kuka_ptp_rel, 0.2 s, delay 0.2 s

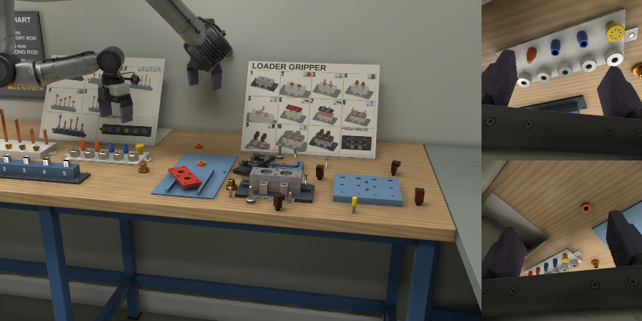R joints 35 24 -55 92 41 -95 50, 481 -124 193, 0 0 -100, 0 -100 0, 94. L joints -12 3 -49 111 -7 -101 47, 201 -11 125, 0 0 -100, 0 -100 0, 94. Torso joints 602. Base. Camera -744 -1335 573, 71 61 -36, 65 -76 0

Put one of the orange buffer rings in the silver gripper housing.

R: PTP_REL {A1 -4.41, A2 2.58, A3 -0.57, A4 2.00, A5 -2.03, A6 3.36, A7 0.61}
R: GRIP(48.0)
